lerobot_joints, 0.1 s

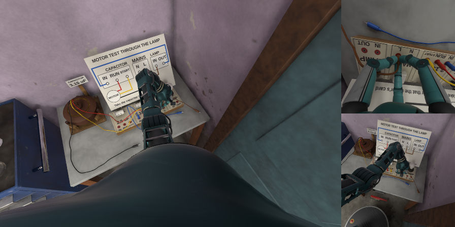R joints -18 38 53 -40 -95 -86, 571 86 69, 0 0 -100, -21 98 0, 6, tips 0 -10 152, 10 6 152, -10 6 152. Torso joints 741. Camera 96 5 818, 49 4 -87, 8 -100 0
{"j1.pos": -18.1, "j2.pos": 38.2, "j3.pos": 53.1, "j4.pos": -39.9, "j5.pos": -94.9, "j6.pos": -86.1, "grip.pos": 4, "thumb_x.pos": 0.0, "thumb_y.pos": -10.4, "thumb_z.pos": 152.0, "index_x.pos": 10.1, "index_y.pos": 5.8, "index_z.pos": 152.1, "middle_x.pos": -10.0, "middle_y.pos": 5.8, "middle_z.pos": 152.2, "t1.pos": 740.8}

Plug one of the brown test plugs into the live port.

{"j1.pos": -18.0, "j2.pos": 38.7, "j3.pos": 50.8, "j4.pos": -39.8, "j5.pos": -93.5, "j6.pos": -85.0, "grip.pos": 15, "thumb_x.pos": 0.0, "thumb_y.pos": 14.3, "thumb_z.pos": 136.8, "index_x.pos": -18.9, "index_y.pos": -10.9, "index_z.pos": 128.7, "middle_x.pos": 20.1, "middle_y.pos": -11.7, "middle_z.pos": 128.0, "t1.pos": 740.7}
